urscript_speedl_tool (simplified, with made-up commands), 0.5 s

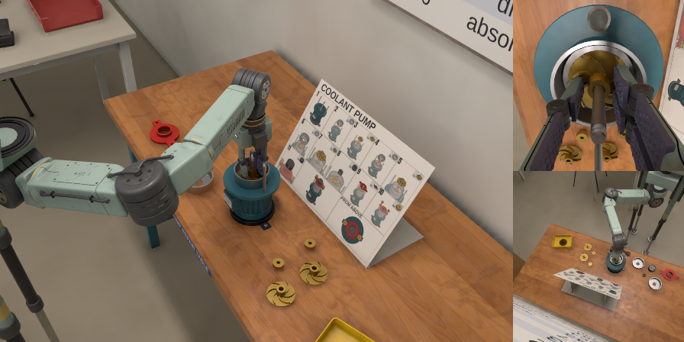R -11 905 987, 0 100 0, 87 0 50, 30. Base. Camera 1809, 0 68 73, 100 0 0

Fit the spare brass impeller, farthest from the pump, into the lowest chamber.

speedl(in_tool([0.000, 0.000, -0.046, 0.00, 0.00, 0.00]), a=5)
rq_move(186)
set_base([0.000, 0.000, 0.000])
